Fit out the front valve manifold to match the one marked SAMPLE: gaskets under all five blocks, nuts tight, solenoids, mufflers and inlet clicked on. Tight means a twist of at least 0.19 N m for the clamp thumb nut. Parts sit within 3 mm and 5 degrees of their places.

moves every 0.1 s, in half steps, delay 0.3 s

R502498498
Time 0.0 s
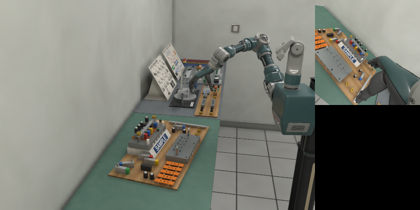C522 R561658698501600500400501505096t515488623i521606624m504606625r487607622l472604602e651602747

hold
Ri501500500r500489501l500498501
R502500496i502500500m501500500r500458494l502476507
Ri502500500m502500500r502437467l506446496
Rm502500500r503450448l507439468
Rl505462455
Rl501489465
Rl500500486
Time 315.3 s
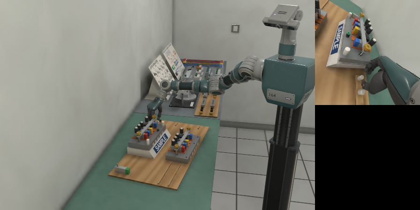C522 R493717727500600500423500436027t515526624i524567625m506568625r490540566l479539560e587660719

hold
R502498498
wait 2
R502508496
R503518494
R503522494
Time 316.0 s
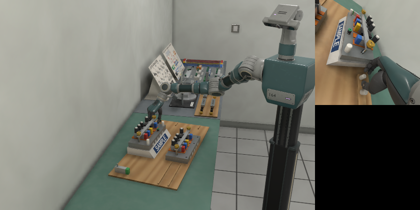C522 R493720727500600500423500436027t515526624i524567625m506568625r490540566l479539560e586661718

R502516496
R502508498
hold
hold
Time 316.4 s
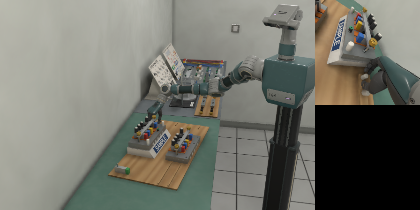C522 R493724727500600500423500436027t515526624i524567625m506568625r490540566l479539560e586662717

Rt500501500i500498500m500498500
Rt500507500i500492500m500492500
Rt500509500i500496500m500490500
Rt500503500i500495500m500495500
Rt500502500i500496500m500497500
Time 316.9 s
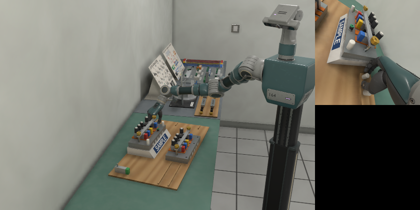C522 R493725727500600500423500436026t515526624i524567625m506568625r490540566l479539560e586663717

Rt500502500m500499500
hold
Ri499498499m500498499
Rt501509497i499494498m499494497r500500498l500501498
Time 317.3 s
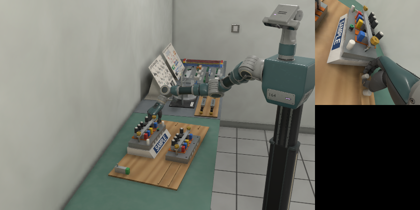C522 R493725727500600500423500436013t515532624i524560625m507560625r490540566l479539560e586663717

Rt502516494i498491497m499491496r500500497l501500497
R502494498t502517494l501500497
R500474498t502517494i498490497m500491497r500500497l501500497
R502450496t501516494r500500497e504478519
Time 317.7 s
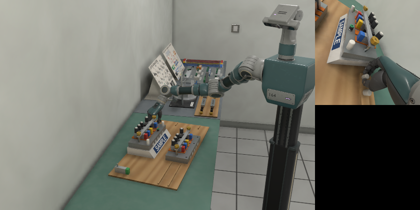C522 R493725727500600500423500436010t515534624i524558625m506558625r490540566l479539559e586663717

R504432496i498490496r500500497l500500498
R509428495500498500500t501514495i498491496m500493496r500500497l500500498
R513432489500494500500t501512496i498493497m500494497l500500498
R520442484500490500500t501511497r500501497l500501498
